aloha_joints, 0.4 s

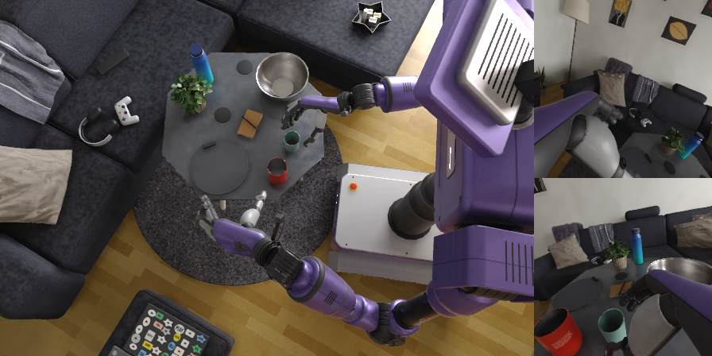R joints -20 12 -10 120 -2 -38 68, 573 -237 557, 39 58 -72, 83 -56 0, 97, tips 27 22 218, 37 145 219, 7 146 219, -22 143 213, -48 146 191. L joints 16 17 -6 124 37 -70 56, 738 180 882, 19 -79 -58, -97 -25 2, 168, tips 26 18 216, 37 -182 218, 7 -183 219, -22 -184 213, -49 -181 180. Torso joints 390. Camera 496 531 2266, 10 -30 -95, -99 -16 -5
[0.272, 0.302, -0.101, 2.166, 0.649, -1.229, 0.984, 1.00, 0.026, 0.018, 0.216, 0.037, -0.182, 0.218, 0.007, -0.183, 0.219, -0.022, -0.184, 0.213, -0.049, -0.181, 0.180, -0.357, 0.216, -0.179, 2.095, -0.034, -0.662, 1.194, 0.58, 0.027, 0.022, 0.218, 0.037, 0.145, 0.219, 0.007, 0.146, 0.219, -0.022, 0.143, 0.213, -0.048, 0.146, 0.191, 0.390]

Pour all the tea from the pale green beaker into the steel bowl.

[0.273, 0.302, -0.101, 2.166, 0.652, -1.230, 0.984, 1.00, 0.026, 0.018, 0.216, 0.037, -0.182, 0.218, 0.007, -0.183, 0.219, -0.022, -0.184, 0.213, -0.049, -0.181, 0.180, -0.315, 0.214, -0.232, 2.033, -0.111, -0.644, 1.270, 0.50, 0.026, 0.027, 0.218, 0.037, 0.135, 0.220, 0.007, 0.136, 0.219, -0.022, 0.135, 0.213, -0.048, 0.142, 0.191, 0.389]
